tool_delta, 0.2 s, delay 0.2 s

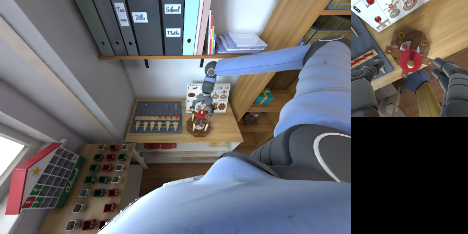R 214 737 611, 2 100 0, 85 -2 -52, 124, tips 0 -75 177, 15 71 179, -15 72 178. Base. Head -23 53. Camera 980, 0 80 60, 100 0 0

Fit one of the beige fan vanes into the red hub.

R476486488501501491474t500511500i500483500m500482500 B500500500 E501500
